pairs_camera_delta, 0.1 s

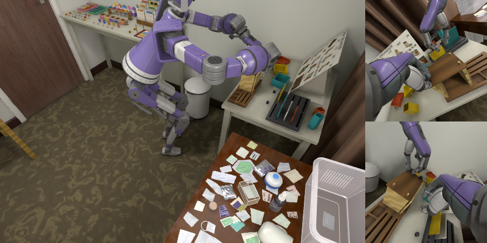R 440 -267 1144, 8 60 80, 49 -72 49, 24, tips 15 28 124, 24 66 125, 6 66 125, -10 40 66. L 411 -365 1241, 16 70 70, -82 -29 49, 10, tips 15 -34 125, 24 -59 125, 7 -60 126, -10 -43 56. Base. Camera 1590, -3 -68 -74

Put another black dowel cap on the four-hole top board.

R: position x=+39 y=+17 z=+37 rotation rx=-2.4 ry=+0.2 rz=+1.4 grip=+1 thumb thumb_x=+0 thumb_y=-1 thumb_z=+0 index index_x=+0 index_y=+0 index_z=+0 middle middle_x=+0 middle_y=+0 middle_z=+0 ring ring_x=+0 ring_y=+0 ring_z=+0 | L: position x=+0 y=+0 z=+0 grip=+4 thumb thumb_x=+0 thumb_y=+2 thumb_z=+0 index index_x=+0 index_y=-3 index_z=+0 middle middle_x=+0 middle_y=-3 middle_z=+0 ring ring_x=+0 ring_y=+0 ring_z=+0 | base forward=+0 left=+0 turn_left=+0.0
